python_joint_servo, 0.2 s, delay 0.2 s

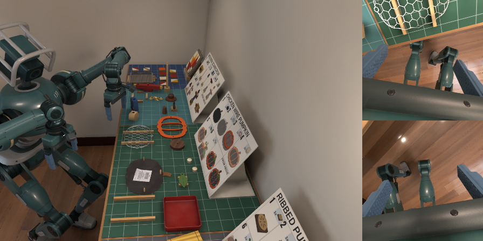R joints 123 50 -96 115 -63 98 -114, 370 -190 147, 0 0 -100, 0 -100 0, 110. L joints 125 40 -98 107 -60 97 -113, 389 147 167, 0 0 -100, 0 -100 0, 110. Torso joints 255. Base. Camera 1064 -773 863, -29 78 -55, 92 38 4
right.servo_j([2.141, 0.868, -1.678, 2.001, -1.099, 1.714, -1.994])
right.gripper.move(0.110)
left.servo_j([2.180, 0.697, -1.704, 1.863, -1.052, 1.688, -1.974])
left.gripper.move(0.110)
torso.move(0.255)
base.move(0.000, 0.000, 0.000)

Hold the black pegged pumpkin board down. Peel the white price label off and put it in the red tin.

right.servo_j([2.141, 0.869, -1.677, 2.002, -1.098, 1.714, -1.993])
left.servo_j([2.181, 0.697, -1.704, 1.864, -1.051, 1.688, -1.974])
base.move(0.111, -0.012, 0.098)
